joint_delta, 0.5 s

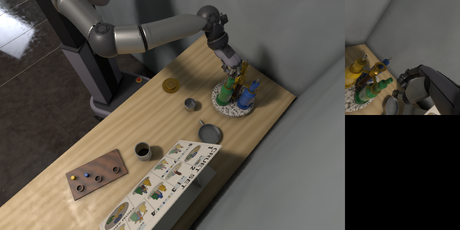R joints 93 40 89 80 53 73 -110, 656 -187 239, 10 -3 -100, 90 -42 10, 17, tips 12 24 104, 20 54 105, 5 55 105, -8 34 53. Torso joints 835. Base. Camera 614 -680 873, -13 40 -91, 95 32 0

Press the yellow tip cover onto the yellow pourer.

R473700502713447594642503t500498500i500501500m500501500r500500502 T502 B500500500
